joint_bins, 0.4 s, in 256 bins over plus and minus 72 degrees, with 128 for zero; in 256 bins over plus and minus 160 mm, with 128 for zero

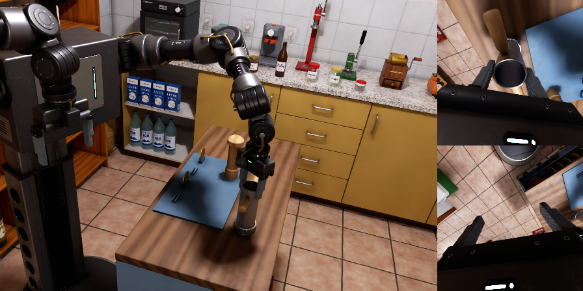R joints 132 30 -93 138 -73 37 -157, 344 -174 342, 0 0 -100, 0 100 0, 110. L joints 108 17 -128 73 -63 26 -137, 629 233 153, 0 -1 -100, -97 23 0, 58. Torso joints 803. Camera 1050 -616 825, -47 73 -49, 80 59 9

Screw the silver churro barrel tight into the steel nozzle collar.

128 128 128 128 128 128 128 255 132 125 117 131 138 133 80 167 128
